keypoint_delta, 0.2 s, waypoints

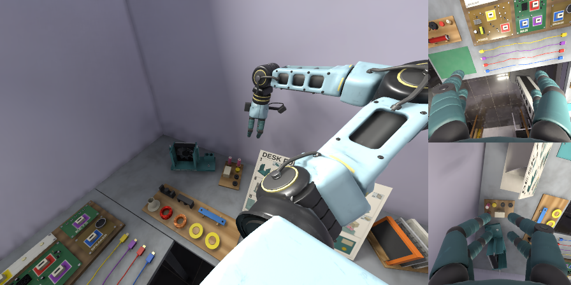R 168 350 487, 0 100 0, -23 0 -97, 26, tips 19 -21 131, 19 21 131, -19 21 131, -19 -21 131. L -509 288 -178, 0 100 0, 62 0 79, 112, tips 19 66 131, 19 -66 131, -19 -66 131, -19 66 131. Base. Head -52 40. Camera 672, 0 64 76, 100 0 0

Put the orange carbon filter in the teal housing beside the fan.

R500501500502499504500499496t500500500i500500500m500500500r500500500 L500500500500500500500500500 B496504436 E500500
